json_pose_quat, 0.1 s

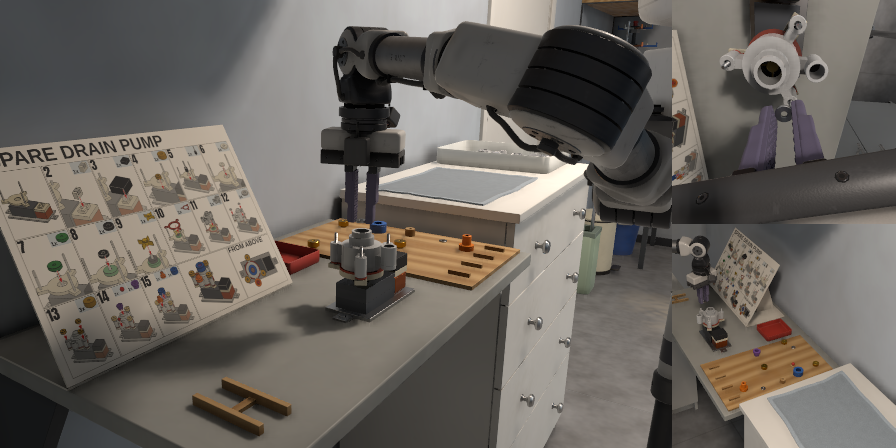R 609 49 159, 1 0 -100, -100 1 -1, 15. Base. Camera 419 858 363, 26 -93 -26, -96 -27 1
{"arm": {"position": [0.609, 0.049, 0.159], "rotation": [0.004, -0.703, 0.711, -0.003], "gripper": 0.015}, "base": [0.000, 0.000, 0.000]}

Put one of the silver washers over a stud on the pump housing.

{"arm": {"position": [0.605, 0.063, 0.140], "rotation": [0.007, -0.705, 0.710, 0.000], "gripper": 0.009}}
